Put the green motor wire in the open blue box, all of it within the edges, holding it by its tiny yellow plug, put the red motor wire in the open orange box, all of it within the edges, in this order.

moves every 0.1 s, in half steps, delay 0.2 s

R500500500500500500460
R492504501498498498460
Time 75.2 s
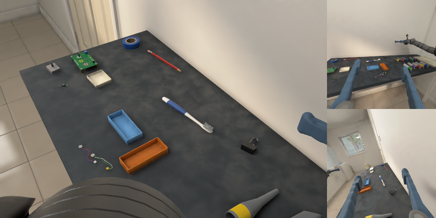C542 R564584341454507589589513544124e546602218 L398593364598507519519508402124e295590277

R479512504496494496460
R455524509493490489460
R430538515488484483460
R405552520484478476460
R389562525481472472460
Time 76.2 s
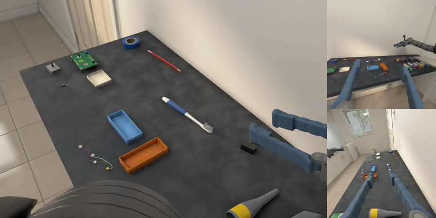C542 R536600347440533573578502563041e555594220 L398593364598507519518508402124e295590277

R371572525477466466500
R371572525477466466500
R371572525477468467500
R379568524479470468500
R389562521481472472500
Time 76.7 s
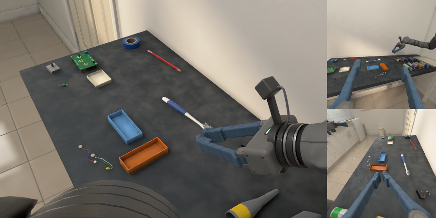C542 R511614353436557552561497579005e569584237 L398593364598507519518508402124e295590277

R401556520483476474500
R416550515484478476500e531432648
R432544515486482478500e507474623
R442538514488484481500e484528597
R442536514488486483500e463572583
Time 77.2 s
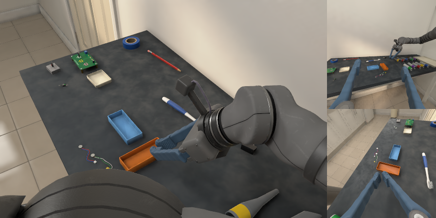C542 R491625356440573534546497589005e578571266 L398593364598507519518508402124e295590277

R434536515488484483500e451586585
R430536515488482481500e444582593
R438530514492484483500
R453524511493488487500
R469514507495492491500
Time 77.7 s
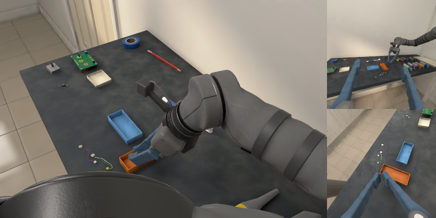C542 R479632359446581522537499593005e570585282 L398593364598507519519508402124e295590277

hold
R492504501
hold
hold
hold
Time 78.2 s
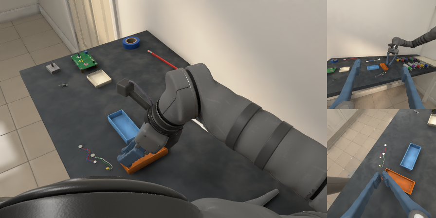C542 R475634360449584518533500594005e566588288 L398593364598507519519508402124e295590277

R500500500
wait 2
R490504503
R479510508
R465516512
R456522516
R450524519
R448526519
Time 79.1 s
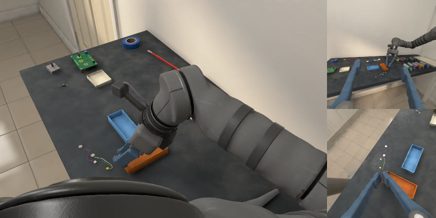C542 R471636361449584518533500594005e563592291 L398593364598507519519508402124e295590277

R448526519
R454526517
R467524513
R479524506
R491520505
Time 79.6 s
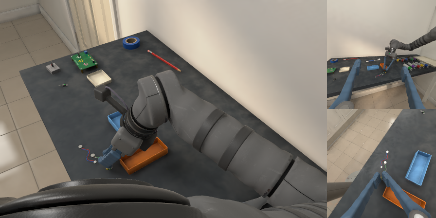C542 R462641365449584518533500594005e556598296 L398593364598507519519508402124e295590277

R496518502
R498514500
R500510500
R500508498
hold
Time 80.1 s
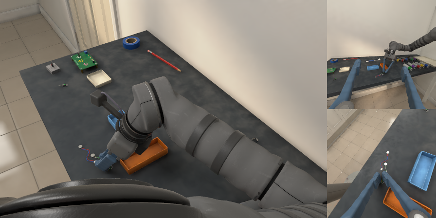C542 R461644365449584518533500594005e554599296 L398593364598507519519508402124e295590277

R499508494
R497510490
R495512487
R495514485
R495512485
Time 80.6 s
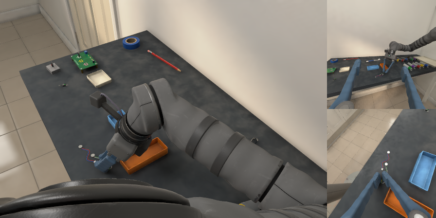C542 R460645364448584518533500594006e554600296 L397593364598507519519508402124e295590277

R496510483500500500497
hold
R497510488498500500503
hold
hold
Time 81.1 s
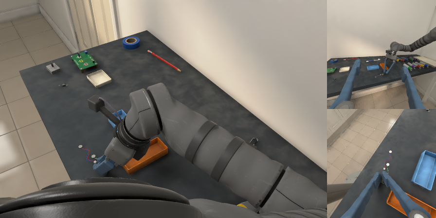C542 R459645363449583519534499594001e555600294 L397593364598507519519508402124e295590277

hold
hold
R498498500
R493486507
R488464519
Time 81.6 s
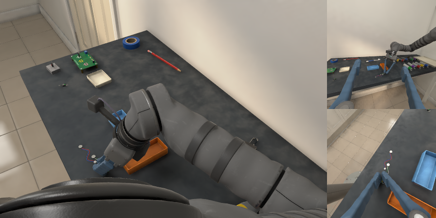C542 R459645363449584519534499594002e555600295 L398593364598507519519508402124e295590277

R485442531
R482428536
R482422538e478484556
R480420540
R485420545
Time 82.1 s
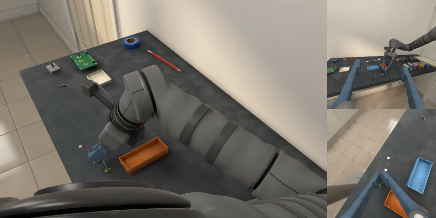C542 R457635367449584519534500594004e552598302 L398593364598507519519508402124e295590277

R501422552500496500500
R520428558500492502500
R550448561500486504500
R574470560500482504500
R581488555500482504500
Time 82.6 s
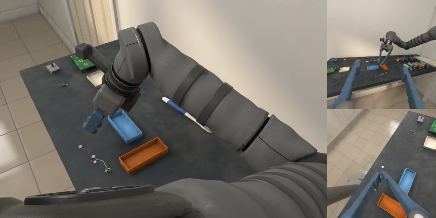C542 R458621377448584517531500595004e550592312 L398593364598507519519508402124e295590277

R578498546500484504500
R561502534500488504500
R544502525502490502500
R527500515
R513500507
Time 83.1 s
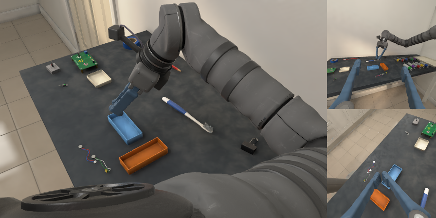C542 R471620386444582511521501598004e554586312 L398593364598507519519508402124e295590277

hold
hold
hold
R497506492498502500500
R490512479498506500500
R480524460498510500500e505526470
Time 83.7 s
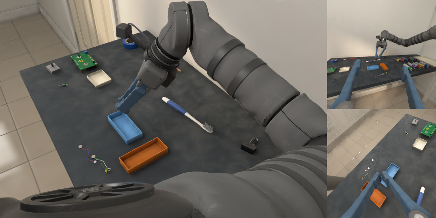C542 R473620387444582511519501598004e555585312 L398593364598507519519508402124e295590277

R472534443500516498500
R463546426500520496500
R458552415500522496500
R457554413500522498500
R458554417500522498500
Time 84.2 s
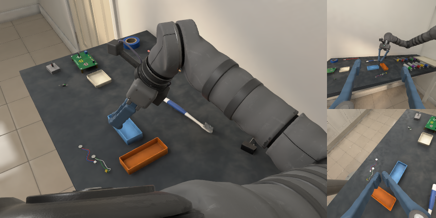C542 R467627376447583516529501596004e556591305 L398593364598507519518508402124e295590277

R465554432500518498500
R473554449
R485550468498506500500
R494546483e492524477
R497540494500502500500
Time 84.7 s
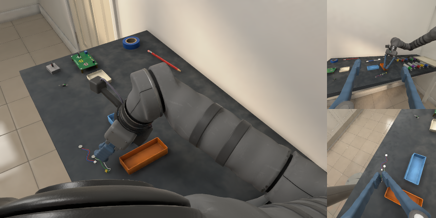C542 R461637364450584521539500592004e556597296 L398593364598507519519508402124e295590277

R498534498
R498526500
R500520498
R500516500
hold
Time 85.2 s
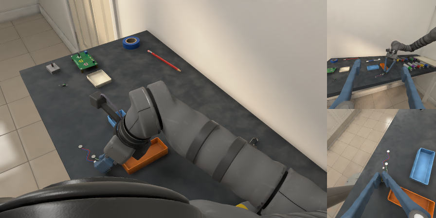C542 R461644363450584522540500592004e555600293 L398593364598507519519508402124e295590277

R500506500
hold
R500506498
R498508496
R499510492
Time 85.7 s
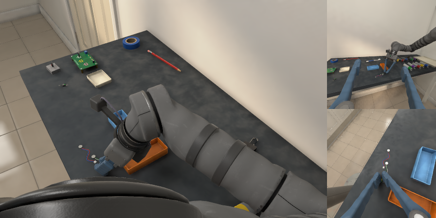C542 R461645362450584522540500592004e555601293 L398593364598507519519508402124e295590277

R497510492
R497510488498500500500
R495510485
hold
hold
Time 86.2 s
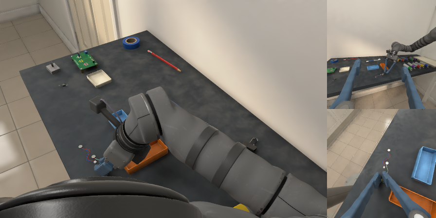C542 R460645362450584523540499591003e555601292 L398593364598507519519508402124e295590277

hold
R500502496
R502496502
R499484508498496500500
R496470518500494502500
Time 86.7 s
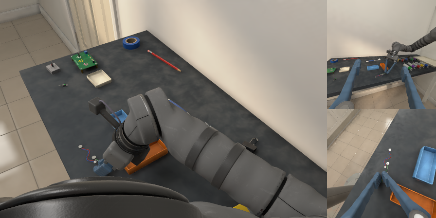C542 R460645361450584522540500592003e555601292 L398593364598507519519508402124e295590277

R489450529500488502500
R484432539502484502500
R479420546502480504500
R477412550502478504500
R479414548500478504500
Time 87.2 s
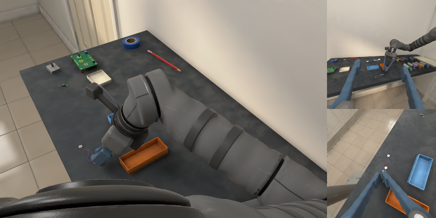C542 R458636367448583518533500594003e554598300 L398593364598507519519508402124e295590277

R479422544500480504500
R484438537500484502500
R489454527500488502500
R492472515e488494521
hold
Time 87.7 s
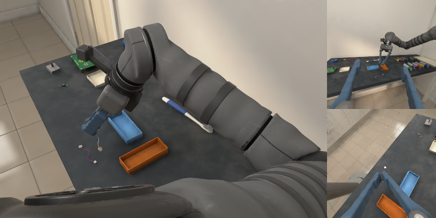C542 R455622375444582512521501598003e550592312 L398593364598507519518508402124e295590277

hold
R500498502
hold
hold
hold
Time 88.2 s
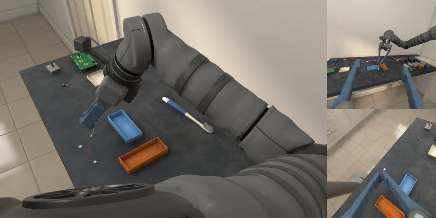C542 R454620375444582511520501598003e549592314 L398593364598507519519508402124e295590277

hold
hold
hold
hold
hold
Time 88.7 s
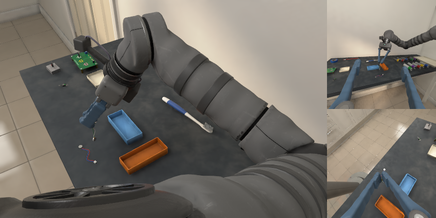C542 R454620376444582511520501598003e549592314 L398593364598507519519508402124e295590277

hold
hold
hold
hold
hold
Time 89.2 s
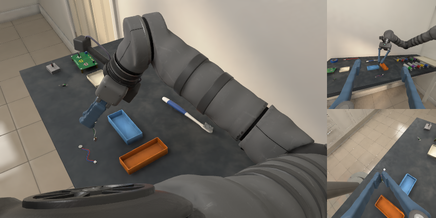C542 R454620376444582511520501598003e549592314 L398593364598507519519508402124e295590277

hold
hold
hold
R511500507
R524500519502500500500
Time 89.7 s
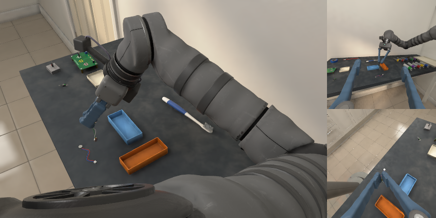C542 R454620376444582511520501598003e549592314 L398593364598507519519508402124e295590277

R547502533
R566502547
R577504554
R581508557
R568522547
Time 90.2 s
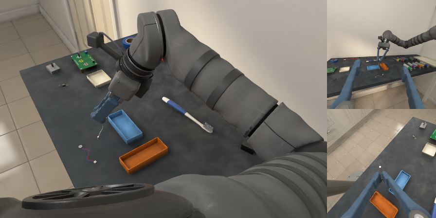C542 R463620382444582511520500598003e552589313 L398593364598507519519508402124e295590277

R550536537502500500500
R525546527
R507552525
R489546531
R476538540
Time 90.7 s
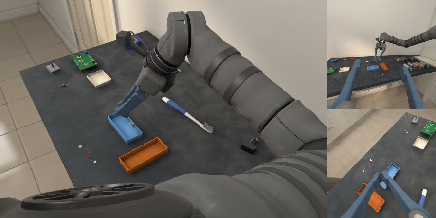C542 R472627389443582511519500598003e553588312 L398593364598507519519508402124e295590277

R471534545e454520534
R469536545
R472542541
R476546536
R481544530
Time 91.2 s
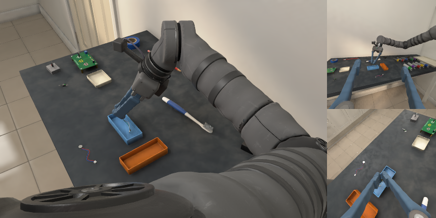C542 R467634397443582511519500598003e545592318 L398593364598507519519508402124e295590277

R486536523
R491524513
hold
hold
hold
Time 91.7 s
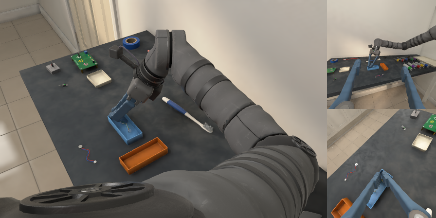C542 R464641401443582512519500598003e540594320 L398593364598507519519508402124e295590277

hold
hold
hold
hold
hold
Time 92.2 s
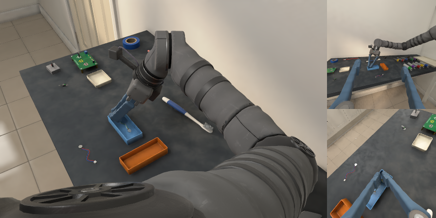C542 R464641401444582512520499598003e540594320 L398593364598507519519508402124e295590277

hold
hold
hold
hold
hold
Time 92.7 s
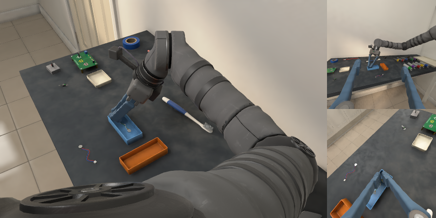C542 R464641401444582512520499598003e540594320 L398593364598507519519508402124e295590277

hold
hold
hold
hold
hold
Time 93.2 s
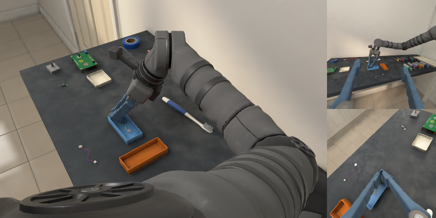C542 R464641401444582512520499598003e540594320 L398593364598507519519508402124e295590277

hold
hold
hold
hold
hold
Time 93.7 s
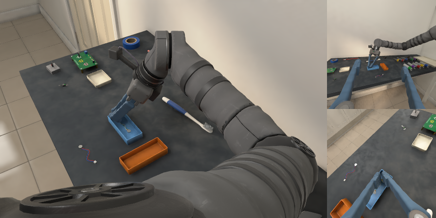C542 R464641401444582512520499598003e540594320 L398593364598507519519508402124e295590277

hold
hold
hold
hold
hold
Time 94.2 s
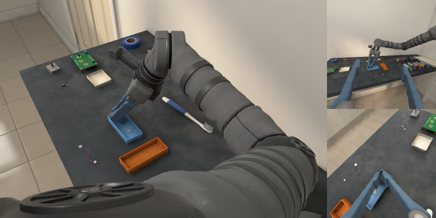C542 R464641401444582512520499598003e540594320 L398593364598507519519508402124e295590277

hold
R500500500500500500504
hold
hold
hold
hold
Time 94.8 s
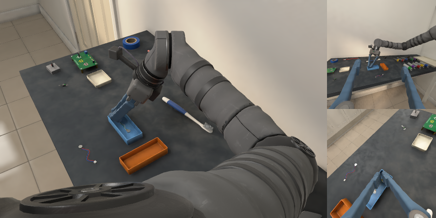C542 R464641401444582512520499598008e540594320 L398593364598507519519508402124e295590277

hold
hold
hold
hold
hold
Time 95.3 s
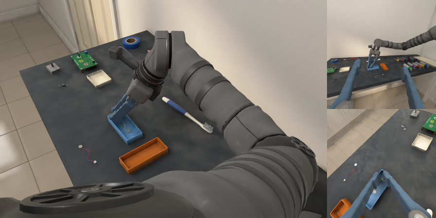C542 R464641401444582512520499598010e540594320 L398593364598507519519508402124e295590277

R500488500500500500497
R500474500
R500452500
R501438494500502500500
R499436472498510500500
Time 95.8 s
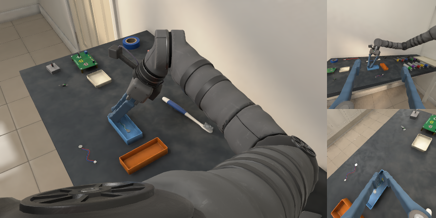C542 R464639401444582512520499598006e541593320 L398593364598507519519508402124e295590277

R498444445498522500500e538502464
R496466419498534498500e547518436
R494490399498542498500e549530419
R493506389498546498500e547532410
R492514385498546500500e541532410
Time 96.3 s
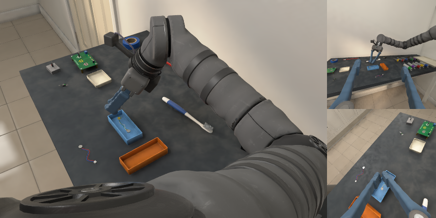C542 R464629393446582518531500595004e548593313 L397593364598507519518508402124e295590277

R492516385498546500500e535528415
R493516391498544500500e528524424
R494512405498538500500e520520438
R494512419498532500500
R496508439498524500500
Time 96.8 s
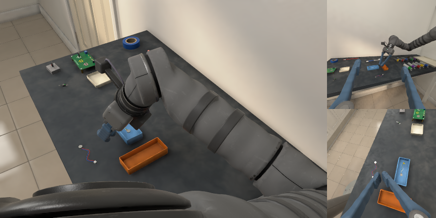C542 R463631372455583533559500581004e555599297 L397593364598507519518508402124e295590277

R498506458498518500500
R499504474
hold
hold
hold
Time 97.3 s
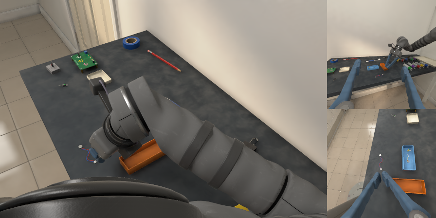C542 R462633362460583539569500572004e556600292 L398593364598507519519508402124e295590277

hold
hold
hold
hold
hold
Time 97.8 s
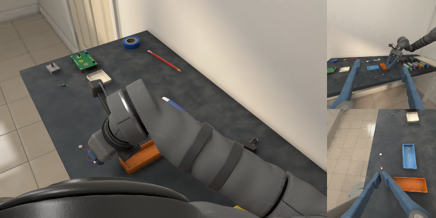C542 R462633361460583538570500572004e556600292 L398593364598507519519508402124e295590277

hold
hold
hold
hold
hold
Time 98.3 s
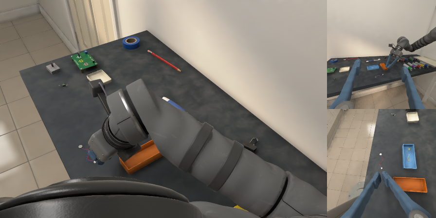C542 R462633361460583538570500572004e556600292 L398593364598507519519508402124e295590277

hold
hold
hold
hold
hold
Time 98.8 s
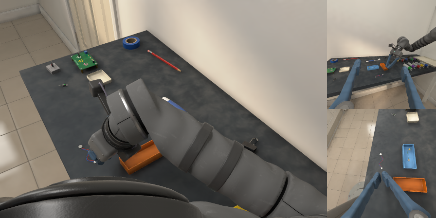C542 R462633361460583538570500572004e556600292 L398593364598507519519508402124e295590277

hold
hold
hold
hold
R491508507
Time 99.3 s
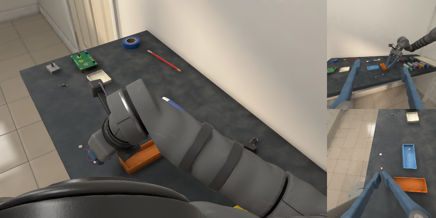C542 R462633361460583538570500572004e556600292 L398593364598507519519508402124e295590277

R480516516
R467528525
R461534532500502498500e466516535
R456538536e469504545
R458538534e477494548
